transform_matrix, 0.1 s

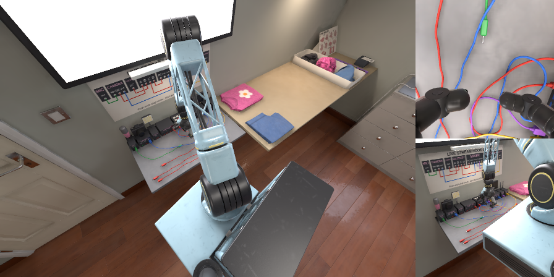R 587 -248 92, 2 0 -100, 100 -9 2, 36, tips 0 -31 158, 30 125 157, 0 29 160, -30 125 157. Base. Camera -9 151 994, 41 -42 -81, -72 -69 0
matrix: 0.087 0.996 0.016 0.587 0.996 -0.087 -0.005 -0.248 -0.003 0.016 -1.000 0.092; gripper: 0.036; thumb: 0.000 -0.031 0.158; index: 0.030 0.125 0.157; middle: 0.000 0.029 0.160; ring: -0.030 0.125 0.157
base: 0.000 0.000 0.000

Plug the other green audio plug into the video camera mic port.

matrix: 0.225 0.974 0.009 0.590 0.974 -0.225 0.000 -0.198 0.002 0.009 -1.000 0.089; index: 0.030 0.125 0.156
